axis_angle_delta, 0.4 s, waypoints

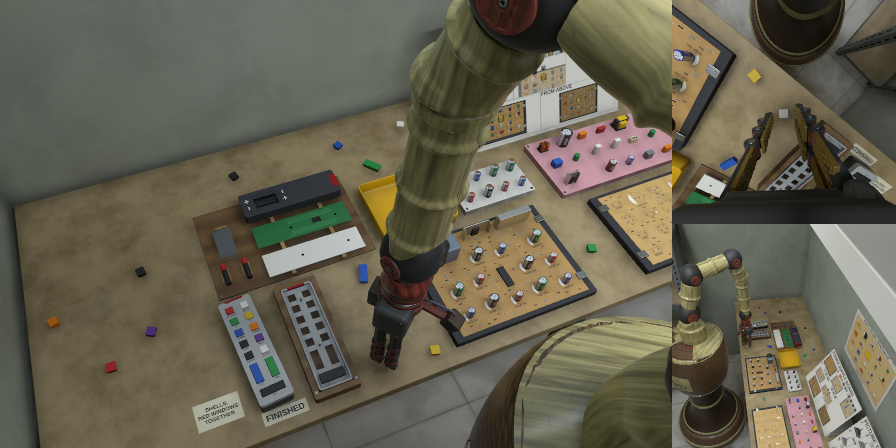R 325 -185 42, 1 0 -100, 27 96 0, 34. Base. Camera 342 260 957, 11 -59 -80, -98 -21 2

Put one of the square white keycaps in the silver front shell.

position: -0.1 -0.1 -1.4; rotation: 0.01 0.20 0.98 0.5; gripper: 3.0
